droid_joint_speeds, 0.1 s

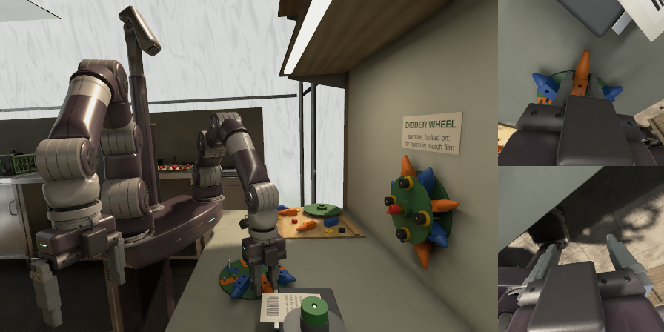R joints 52 -14 34 113 0 47 -52, 230 -402 147, 1 0 -100, 0 -100 0, 94. L joints -40 40 18 75 0 46 -5, 425 -114 26, 0 0 -100, -71 -71 0, 32. Torso joints 615. Base. Camera 637 -619 403, -43 89 -15, 90 43 -4

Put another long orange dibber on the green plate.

[0.00, 0.00, 0.00, 0.00, 0.00, 0.00, 0.00, 0.00, 0.01, -0.19, -0.09, 0.04, 0.00, 0.23, -0.01, 0.66, 0.000, 0.000, 0.000, 0.00]
